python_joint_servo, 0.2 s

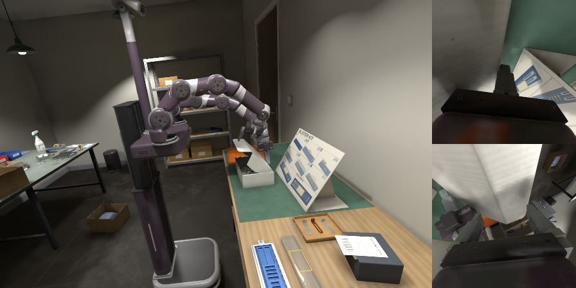R joints -8 44 32 57 -142 -68 82, 487 -4 239, -30 53 -79, -94 -2 34, 94. L joints -12 81 3 50 -154 -39 84, 606 10 80, 9 -30 -95, 100 3 9, 0. Torso joints 882. Base. Camera 304 -1129 618, 0 95 -32, 99 -3 -11
right.servo_j([-0.134, 0.763, 0.561, 0.991, -2.483, -1.189, 1.425])
right.gripper.move(0.094)
left.servo_j([-0.212, 1.418, 0.059, 0.876, -2.693, -0.678, 1.459])
left.gripper.move(0.000)
torso.move(0.882)
base.move(0.000, 0.000, 0.000)

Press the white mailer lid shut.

right.servo_j([-0.131, 0.752, 0.608, 1.019, -2.455, -1.115, 1.353])
left.servo_j([-0.212, 1.416, 0.060, 0.878, -2.692, -0.677, 1.459])
